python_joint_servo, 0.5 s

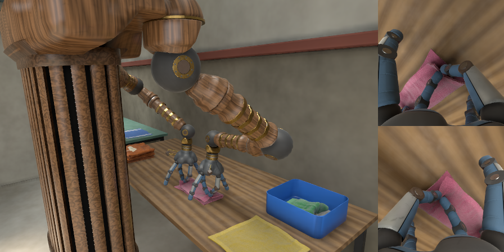R joints 19 55 -102 94 62 -83 -6, 494 81 35, -14 1 -99, 6 100 0, 1, tips 0 -11 176, 115 0 177, -1 9 175, -129 0 171. L joints 52 83 -132 108 75 -57 -36, 500 289 34, -14 1 -99, 15 99 -1, 0, tips 0 12 175, 116 0 177, -1 -8 173, -129 0 171. Torso joints 458. Base. Camera -314 -770 649, 62 76 -22, 77 -64 -4
right.servo_j([0.330, 0.955, -1.772, 1.640, 1.075, -1.457, -0.112])
right.gripper.move(0.001)
right.move_thumb(0.000, -0.011, 0.176)
right.move_index(0.115, 0.000, 0.177)
right.move_middle(-0.001, 0.009, 0.175)
right.move_ring(-0.129, 0.000, 0.171)
left.servo_j([0.905, 1.447, -2.307, 1.887, 1.303, -0.999, -0.633])
left.gripper.move(0.000)
left.move_thumb(0.000, 0.012, 0.175)
left.move_index(0.116, 0.000, 0.177)
left.move_middle(-0.001, -0.008, 0.173)
left.move_ring(-0.129, 0.000, 0.171)
torso.move(0.458)
base.move(0.000, 0.000, 0.000)

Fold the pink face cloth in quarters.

right.servo_j([0.332, 0.955, -1.784, 1.654, 1.053, -1.457, -0.094])
right.gripper.move(0.000)
right.move_thumb(0.000, 0.002, 0.167)
right.move_middle(0.000, -0.011, 0.161)
right.move_ring(-0.130, 0.000, 0.171)
left.servo_j([0.921, 1.447, -2.313, 1.908, 1.259, -0.994, -0.620])
left.move_thumb(0.000, -0.001, 0.167)
left.move_index(0.115, 0.000, 0.177)
left.move_middle(0.000, 0.007, 0.162)
left.move_ring(-0.130, 0.000, 0.170)
